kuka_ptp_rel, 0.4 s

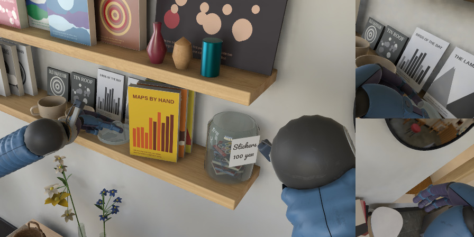R joints 158 15 -65 81 -91 115 -113, 631 55 126, 0 0 -100, 100 0 0, 116, tips 15 -27 139, 23 111 142, 6 111 142, -11 111 137. L joints 103 126 -18 130 72 -93 132, 355 672 40, 89 24 -39, 26 -96 0, 18, tips 16 -15 145, 15 -59 142, 6 -37 73, -9 -34 61. Torso joints 27. Camera 311 -242 551, 21 86 -47, 97 -22 4

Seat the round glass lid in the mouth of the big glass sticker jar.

R: PTP_REL {A1 0.00, A2 0.06, A3 0.02, A4 0.07, A5 0.02, A6 0.01, A7 0.03}
L: PTP_REL {A1 -2.30, A2 1.27, A3 7.26, A4 -0.69, A5 4.60, A6 -2.96, A7 -0.21}
L: GRIP(2.2)
L: SET_thumb({thumb_x 0.1, thumb_y -3.1, thumb_z 0.3})
L: SET_index({index_x -0.4, index_y 2.9, index_z -1.0})
L: SET_middle({middle_x -0.6, middle_y -0.3, middle_z -3.2})
L: SET_ring({ring_x -1.1, ring_y -2.4, ring_z -2.7})
